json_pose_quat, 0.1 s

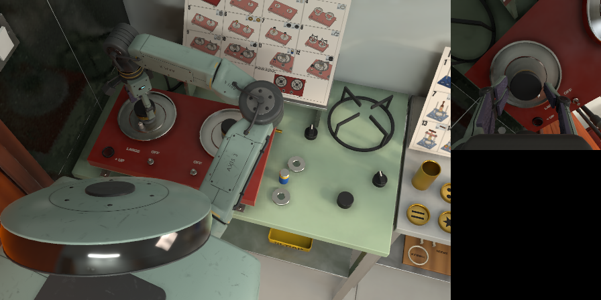R 592 320 887, 0 0 -100, -53 -85 0, 68. Base. Camera 32 -237 1918, 43 24 -87, 41 -91 -5
{"arm": {"position": [0.592, 0.320, 0.887], "rotation": [0.000, 0.962, -0.274, -0.001], "gripper": 0.068}, "base": [0.000, 0.000, 0.000]}

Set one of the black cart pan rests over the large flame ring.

{"arm": {"position": [0.599, 0.326, 0.904], "rotation": [0.000, 0.961, -0.276, -0.001], "gripper": 0.028}}
